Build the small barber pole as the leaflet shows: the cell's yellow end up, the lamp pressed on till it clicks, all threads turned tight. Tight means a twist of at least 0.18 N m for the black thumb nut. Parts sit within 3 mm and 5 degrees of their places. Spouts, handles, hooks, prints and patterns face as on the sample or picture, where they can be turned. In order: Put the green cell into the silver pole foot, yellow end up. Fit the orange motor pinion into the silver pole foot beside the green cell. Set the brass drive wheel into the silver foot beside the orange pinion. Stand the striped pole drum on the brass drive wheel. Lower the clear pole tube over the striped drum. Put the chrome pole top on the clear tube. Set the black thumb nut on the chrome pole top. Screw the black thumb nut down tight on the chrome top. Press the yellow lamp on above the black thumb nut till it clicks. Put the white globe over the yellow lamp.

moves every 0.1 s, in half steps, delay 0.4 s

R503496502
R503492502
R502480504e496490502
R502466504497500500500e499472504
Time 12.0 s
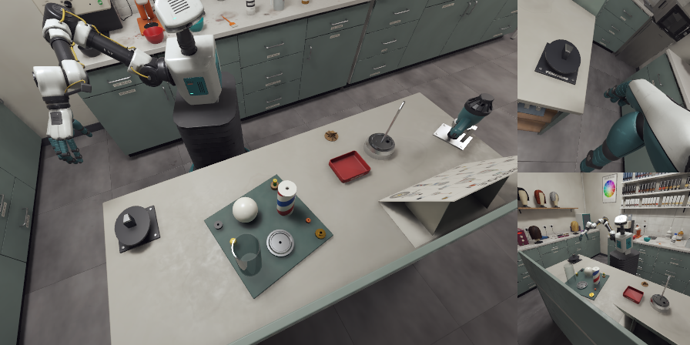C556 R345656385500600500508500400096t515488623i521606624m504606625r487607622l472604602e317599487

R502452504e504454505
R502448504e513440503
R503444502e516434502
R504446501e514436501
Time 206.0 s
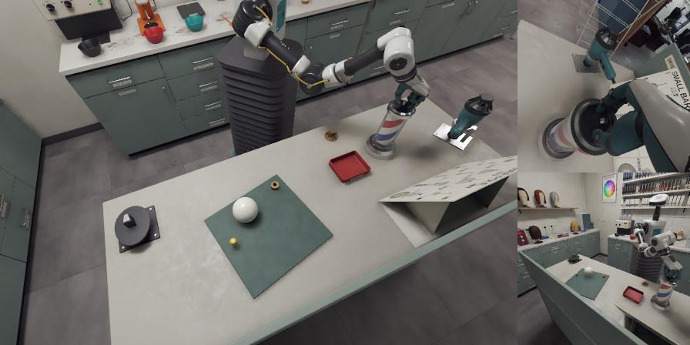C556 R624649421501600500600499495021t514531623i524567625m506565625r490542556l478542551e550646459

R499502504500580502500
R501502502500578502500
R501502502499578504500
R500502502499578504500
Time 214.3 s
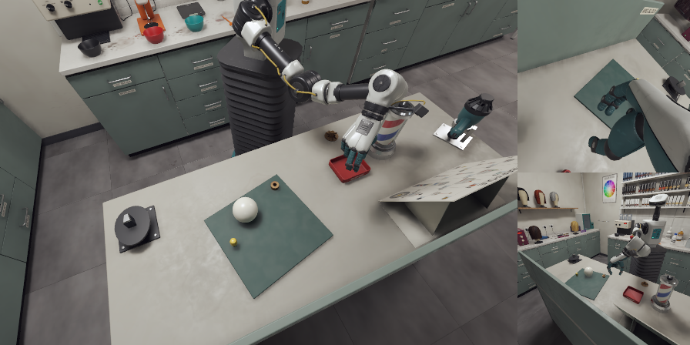C556 R569652359510599493434501425042t515518624i524575625m506575625r490540566l479539560e536640438

R380530437497506497500
R376532443496504499500
R374532444496504499500
R372534452497502497500
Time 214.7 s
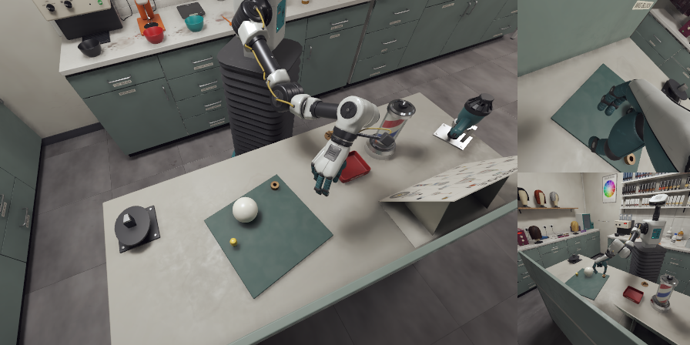C556 R547659342510599491431501428042t515518624i524575625m506575625r490540566l479539560e519643428

R372536458
R369540464497500497500
R369544470497500497500
R378544478495498497500
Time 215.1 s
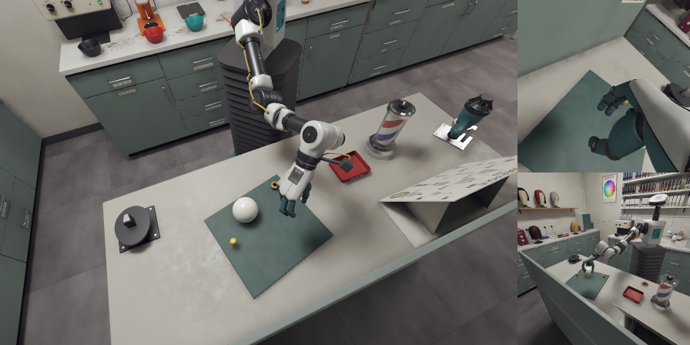C556 R522666329511599489429500430042t515518624i524575625m506575625r490540566l479539560e500643423

R388546487495496497500
R404546495495494497500
R421544501497496497500
R447540505497498497500
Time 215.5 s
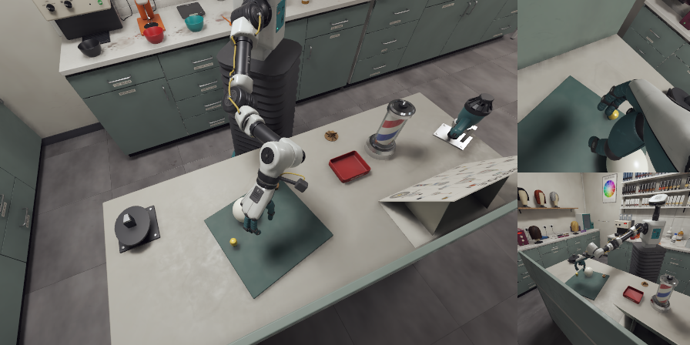C556 R496675321513598487428501430042t515518624i524575625m506575625r490540566l479539560e477640421

R471534507497500497500
R488520507
hold
hold
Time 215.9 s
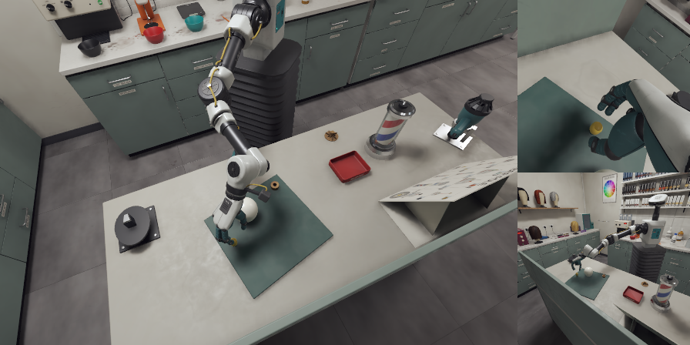C556 R476685318516597485431500428042t515518624i524575625m506575625r490540566l479539560e459632422

hold
hold
R501514506t500501500
R503534505t500508499i500496500m500497499r500500499l500500499
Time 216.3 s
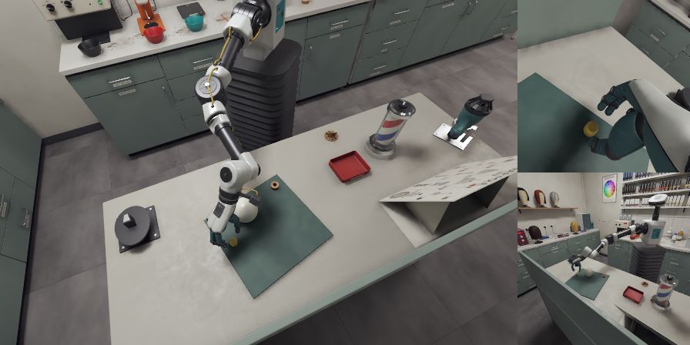C556 R472691317518597483431500428042t515518624i524575625m506575625r490540566l479539560e457632423

R507544504t500501500i500499500m500499500r500501500l500501500
R508538502t501510498i500495499m500495499r500501499l500500499
R505520503t500498500i500501500m500500501r500500501l500500501
Ri500501500
R501494506
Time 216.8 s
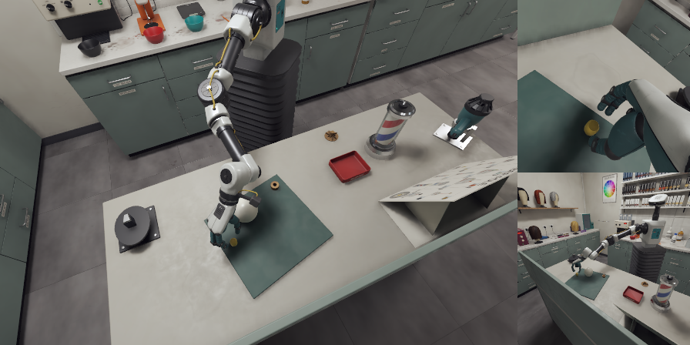C556 R472694317518597483431500428039t515521624i524574625m506574625r490540566l479539560e460637423

hold
hold
hold
hold
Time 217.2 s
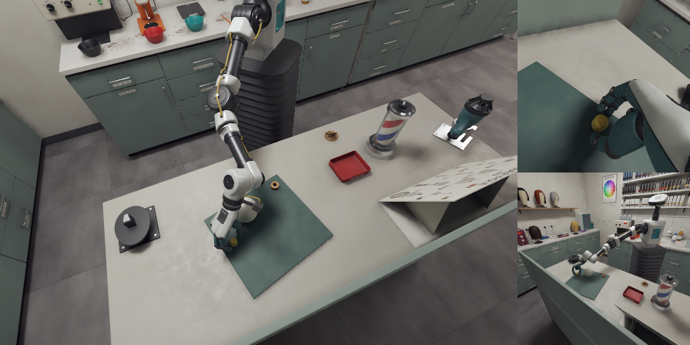C556 R474700317518597483431500428035t515523624i524573625m506573625r490540566l478539560e466642424

R500492508
hold
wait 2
Rt500505500i500495500m500493499
R499496504500502500500t500504500i500496500m500494499
